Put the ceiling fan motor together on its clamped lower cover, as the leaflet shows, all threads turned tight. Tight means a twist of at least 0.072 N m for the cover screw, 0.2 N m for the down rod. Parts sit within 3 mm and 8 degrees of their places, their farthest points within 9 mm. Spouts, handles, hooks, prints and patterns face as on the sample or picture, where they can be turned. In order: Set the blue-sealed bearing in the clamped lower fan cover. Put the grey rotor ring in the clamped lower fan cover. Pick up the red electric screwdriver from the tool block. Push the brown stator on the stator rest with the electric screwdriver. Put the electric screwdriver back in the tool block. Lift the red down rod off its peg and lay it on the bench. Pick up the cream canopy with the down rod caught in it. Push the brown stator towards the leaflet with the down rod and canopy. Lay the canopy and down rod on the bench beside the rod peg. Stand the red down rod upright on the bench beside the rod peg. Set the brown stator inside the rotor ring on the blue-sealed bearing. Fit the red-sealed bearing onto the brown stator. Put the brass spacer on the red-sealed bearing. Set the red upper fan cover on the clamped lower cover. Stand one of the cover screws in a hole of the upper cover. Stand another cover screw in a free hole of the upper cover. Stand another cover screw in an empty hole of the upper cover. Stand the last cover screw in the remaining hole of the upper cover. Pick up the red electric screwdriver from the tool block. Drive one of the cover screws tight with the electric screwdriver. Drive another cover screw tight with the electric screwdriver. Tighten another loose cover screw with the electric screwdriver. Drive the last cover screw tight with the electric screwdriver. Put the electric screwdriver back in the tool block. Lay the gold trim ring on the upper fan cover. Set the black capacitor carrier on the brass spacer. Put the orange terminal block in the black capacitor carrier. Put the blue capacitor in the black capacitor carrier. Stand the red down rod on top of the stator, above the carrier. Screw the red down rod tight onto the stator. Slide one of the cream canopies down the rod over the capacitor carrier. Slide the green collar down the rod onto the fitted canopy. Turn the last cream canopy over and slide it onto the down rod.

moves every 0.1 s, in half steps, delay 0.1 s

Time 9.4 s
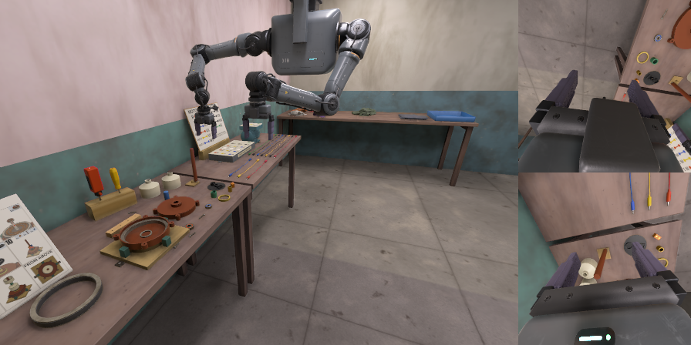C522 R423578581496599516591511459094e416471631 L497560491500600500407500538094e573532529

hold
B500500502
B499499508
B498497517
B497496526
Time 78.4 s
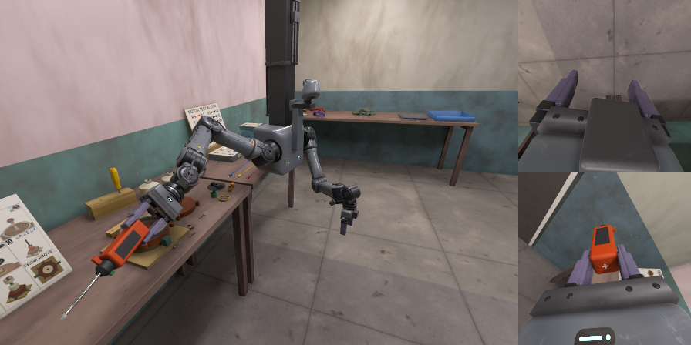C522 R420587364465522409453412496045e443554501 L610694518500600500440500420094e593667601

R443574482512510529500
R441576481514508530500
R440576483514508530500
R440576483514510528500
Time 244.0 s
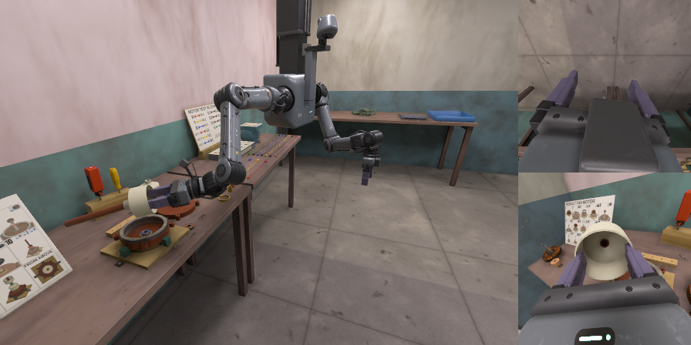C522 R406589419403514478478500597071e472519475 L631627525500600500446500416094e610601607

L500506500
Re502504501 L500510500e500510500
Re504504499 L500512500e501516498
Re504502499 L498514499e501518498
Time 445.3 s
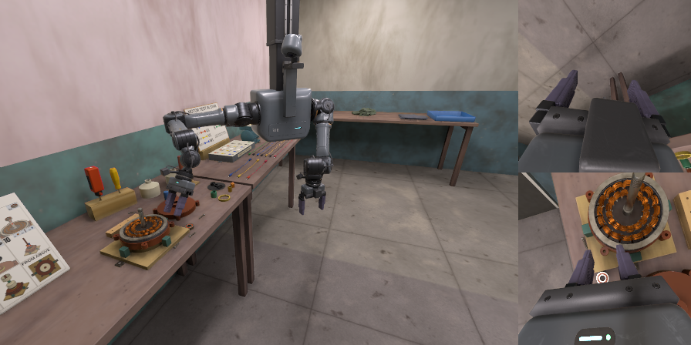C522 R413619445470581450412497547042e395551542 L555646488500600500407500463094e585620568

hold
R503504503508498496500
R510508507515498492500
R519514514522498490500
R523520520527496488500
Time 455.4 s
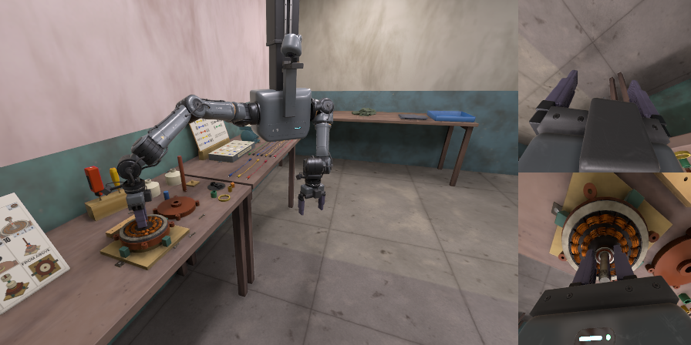C522 R390621434499600500466500594034e428531504 L554646488500600499407500463094e585620568

R504532508
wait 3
R504524508
R503518505
R501512503
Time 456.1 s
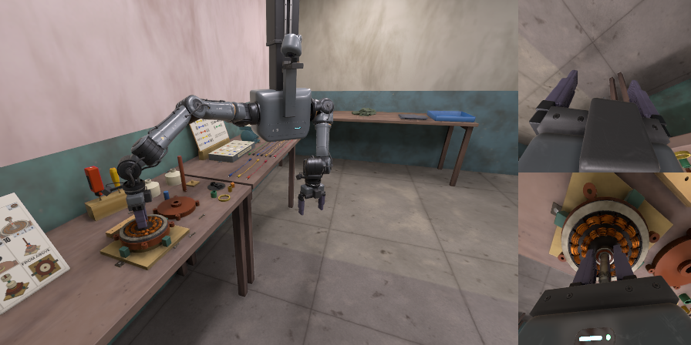C522 R390621434499600500466500594033e428531504 L555646488500600499407500463094e585621568

R501506503
R499500502
R500496500
R500494500
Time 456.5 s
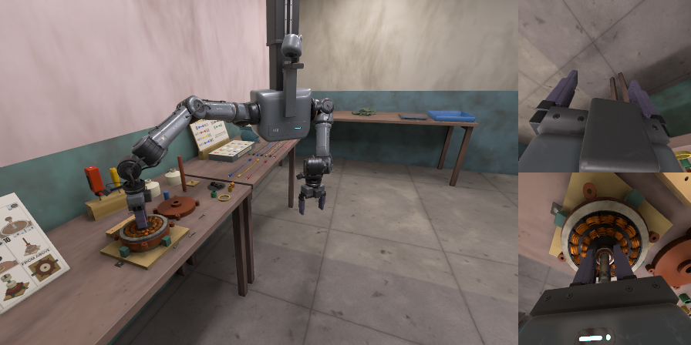C522 R390621434499600500466500594033e428531504 L555646488500600500407500463094e585621568

hold
hold
R498498499
hold
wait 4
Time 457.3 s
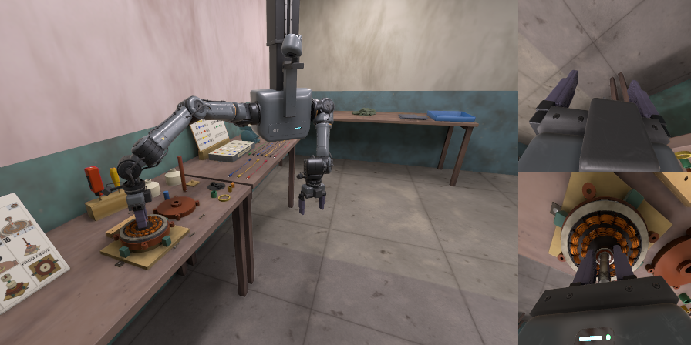C522 R390621434500600500466500594033e428531504 L555646488500600500407500463094e585620568

hold
hold
R498500499500500500514
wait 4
R500500500
hold
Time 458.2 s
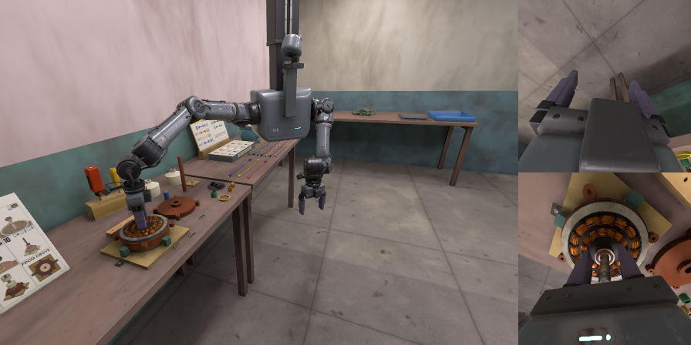C522 R390621434499600500466500594047e428531504 L555646488500600500407500463094e585620568

R502488501
R502468501
R501448498
R500434500
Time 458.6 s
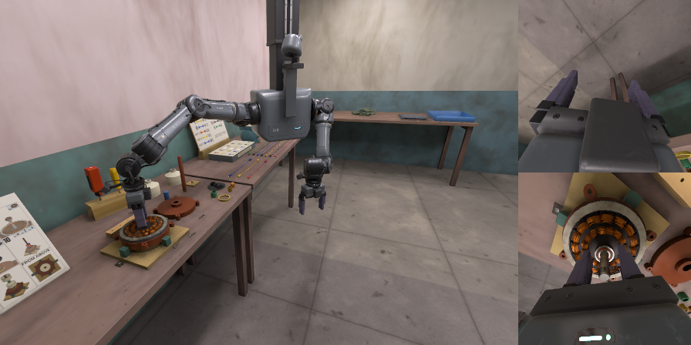C522 R390617434499600500466500594047e429527504 L555646488500600500407500463094e585620568

R500436500
R500450500
R500470500
hold
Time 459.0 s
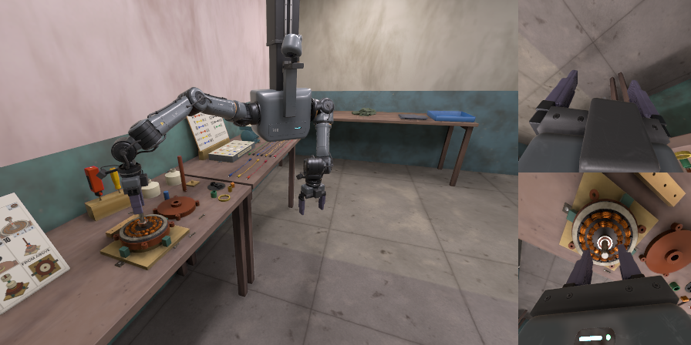C522 R390604434500600500466500594047e430522505 L555646488500600500407500463094e585620568

R500498500
hold
hold
R500496500 L500494500
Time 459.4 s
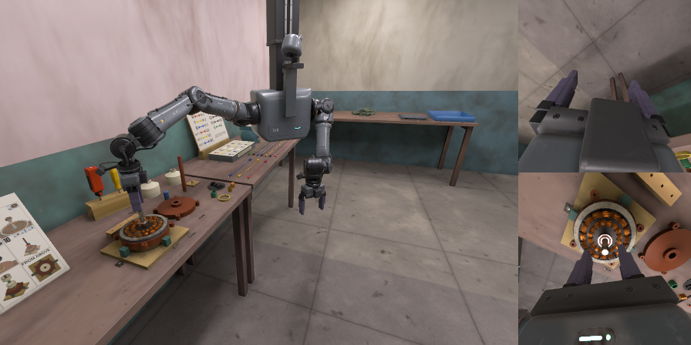C522 R390603434500600500466500594047e431522505 L555646488500600500407500463094e585620568

R500482500e500482500 L500482500e500482500
R500466500e500466500 L500466500e500464500
R501452498e500456500 L501454498e501456498
R500450500e500456500 L501450498e501458498
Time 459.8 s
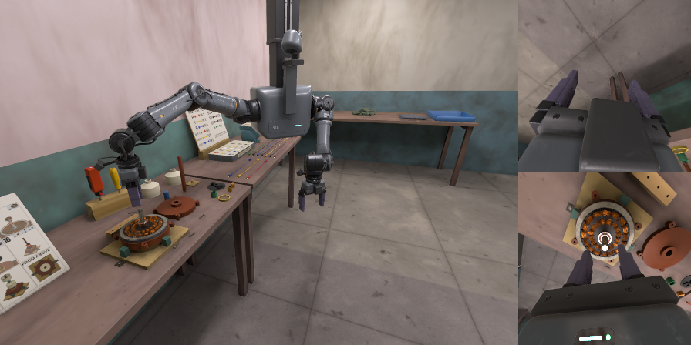C522 R390596434500600500466500594047e431515505 L555639488500600500407500463094e586614567

R500454500e500456500 L500454500e501458498
R500460500e500460500 L499458502e500458500
R500464500e498462499 L500464500e499460502
R500476500e496468501 L500478500e499466504
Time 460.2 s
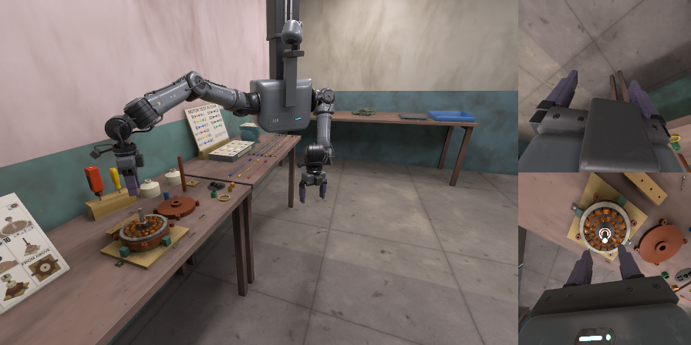C522 R390587434500600500466500594047e431506505 L555629488500600500407500463094e586605567

hold
hold
hold
R500498500
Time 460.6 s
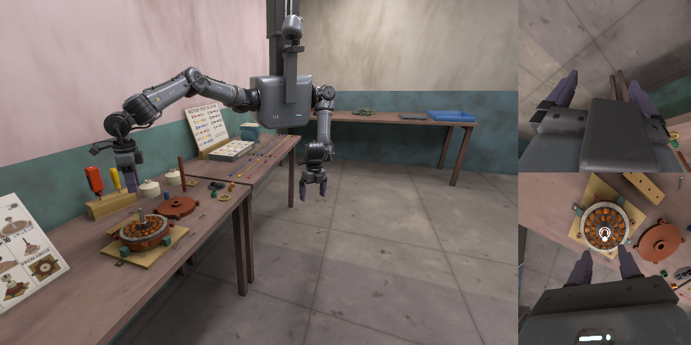C522 R390586434500600500466500594047e430504505 L555629489500600500407500463094e585603568

hold
L500498500 B500502500
B502511500
B504525500
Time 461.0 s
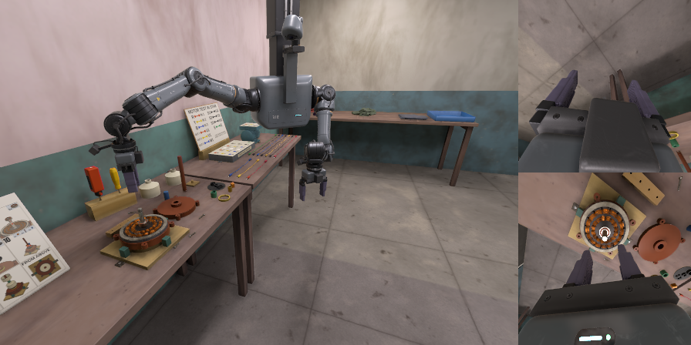C522 R391585434499600500466500594047e432504505 L556628489500600500407500463094e587603568

B505540499
B506550499
B507556499
B508557499
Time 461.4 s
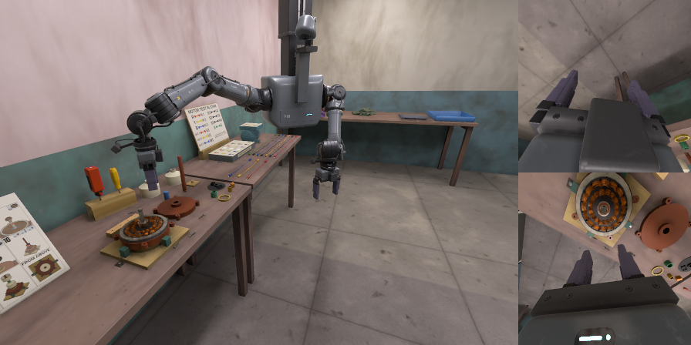C522 R412586439500600500466500594047e452504509 L577628493500600500407500463094e608603572

B508554499
B506546500
B505536500
B503522499
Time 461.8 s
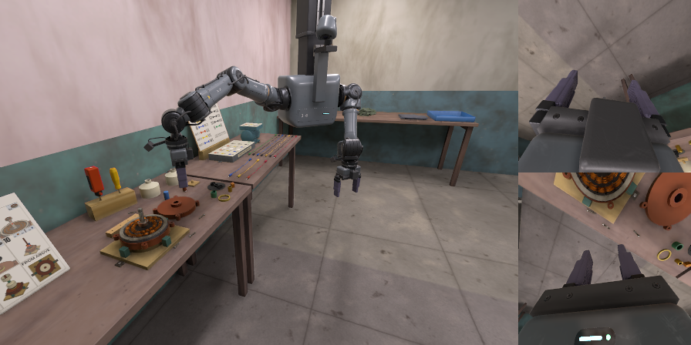C522 R433586442500600500467500594047e473504513 L599628496500600500407500463094e628603575

hold
hold
hold
hold
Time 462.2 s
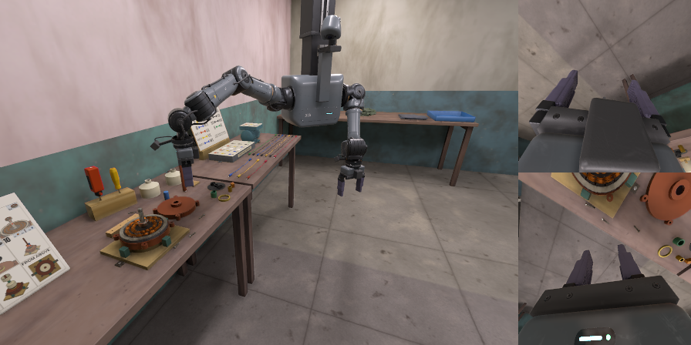C522 R433585443499600500467500594047e475504514 L598628496500600500407500463094e630603575

hold
hold
hold
hold
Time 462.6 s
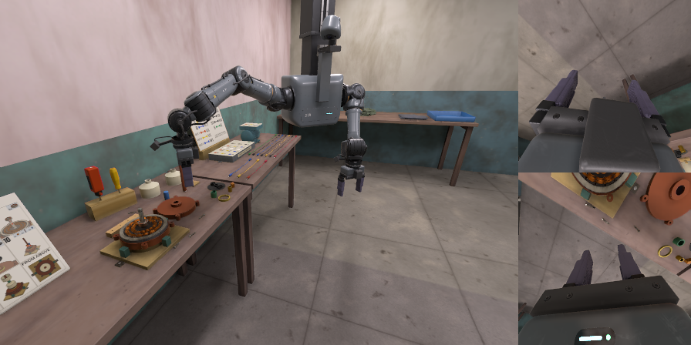C522 R434586443500600500467500594047e475504514 L599628496500600500407500463094e630603575

hold
R505510523500500500492
R508520547500498500500
R513530571500496500500
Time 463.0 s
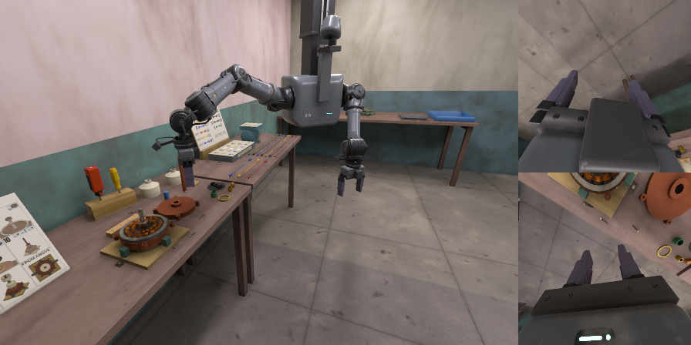C522 R435588448500600500466500594047e471500518 L599628496500600500407500463094e630603575

R520538588500496500500
R525540594500496500500
R524540596503496499500
R524542596503496499500
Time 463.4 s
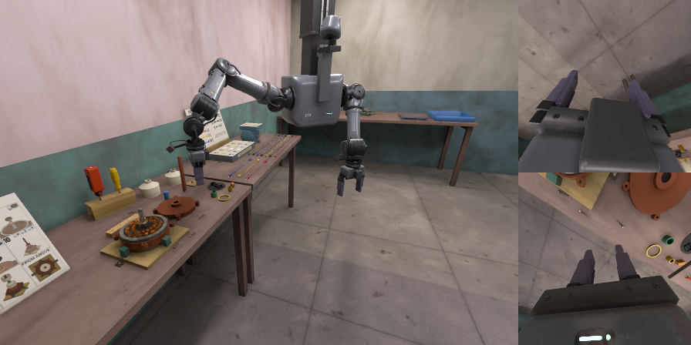C522 R440596468499600500463500593039e455496537 L599628496500600500407500463094e630603575

R522542595500496500500
R525542594500496500500e462500572
R525540594501494498500e479486560
R523540593
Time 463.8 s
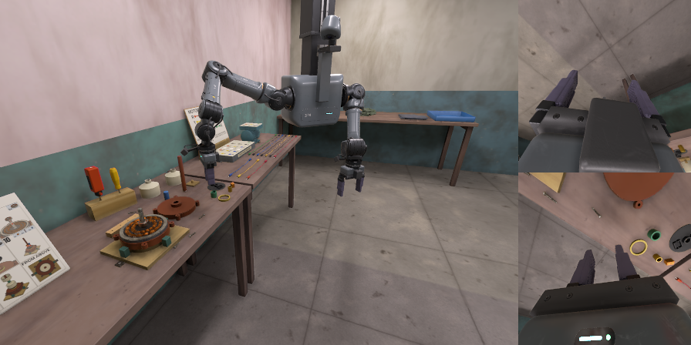C522 R445606489500600500460500592039e446496553 L599628497500600500407500463094e630603576

R522540595500496500500
R522540597502496501500
R522540595501496498500
R522542595501496498500
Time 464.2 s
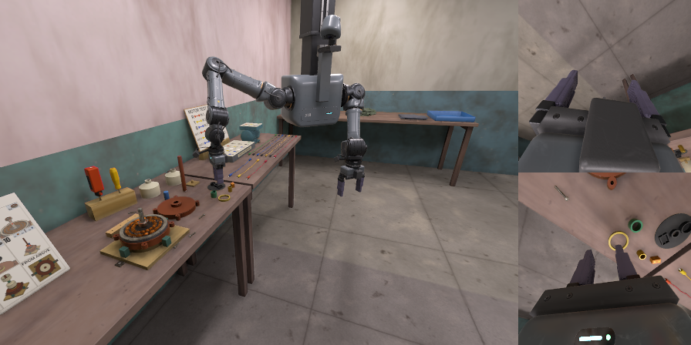C522 R450615510500600500457500590039e445492563 L599628496500600500407500463094e630603576

R520540595500496500500
R520540595500496500500
R522540589500496500500
R515538564500496500500
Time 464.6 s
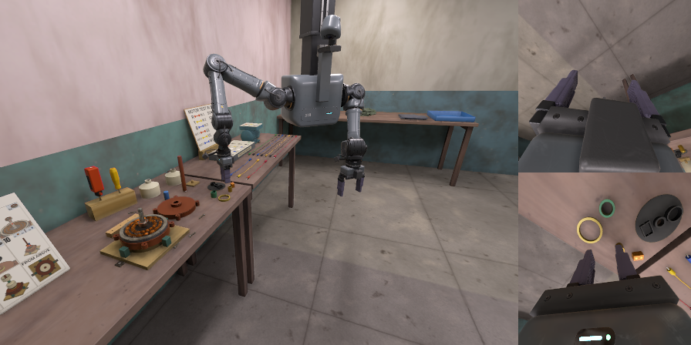C522 R455624530500600500454500589039e446489567 L599628496500600500407500463094e630603576

R507532536
R503520516
R502510507
hold
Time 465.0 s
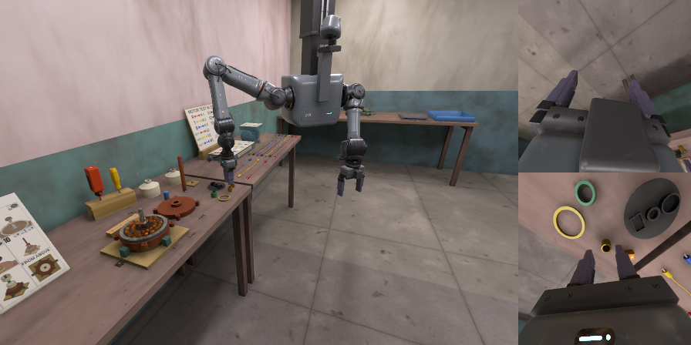C522 R456629536500600500454500589039e445492567 L599628496500600500407500463094e630603576

R500502500
hold
hold
hold
R499510502
